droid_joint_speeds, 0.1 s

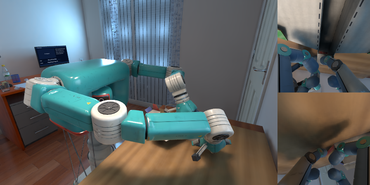R joints 87 20 -67 38 115 -68 -83, 621 1 827, -1 60 -80, -35 74 57, 6, tips 0 0 123, 20 0 91, 0 19 91, -19 0 91. L joints 84 32 -65 95 58 -83 34, 555 33 861, 47 -12 -87, -61 67 -42, 6, tips 0 0 123, 20 0 91, 0 -20 91, -19 0 91. Torso joints 317. Base. Camera 615 -522 1220, -48 81 -34, 87 50 -3

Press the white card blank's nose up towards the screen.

[-0.03, 0.00, 0.02, 0.13, 0.01, 0.04, 0.21, 0.95, 0.000, 0.000, 0.000, 0.000, 0.000, 0.000, 0.000, 0.000, 0.000, 0.000, 0.000, 0.000, 0.00, 0.00, 0.00, 0.00, 0.00, 0.00, 0.00, 0.85, 0.000, 0.000, 0.000, 0.000, 0.000, 0.000, 0.000, 0.000, 0.000, 0.000, 0.000, 0.000, 0.000, 0.000, 0.000, 0.00]
